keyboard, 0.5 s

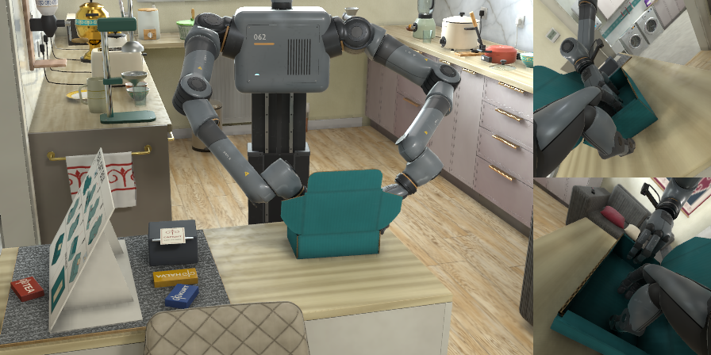R 137 788 1675, 0 100 0, 100 0 10, 42, tips 17 17 123, 26 76 125, 6 76 124, -13 40 67. L 280 766 1716, -19 98 -11, 96 20 18, 44, tips 17 -16 123, 26 -77 125, 6 -77 124, -13 -39 70. Base. Camera 1686, 0 34 94, 100 0 0

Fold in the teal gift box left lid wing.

R> z4 thumb 0 -1 1 L> d12 r68 w6 i6 q12 j2 x1 ring 0 1 -6 B 0 0 -0.1
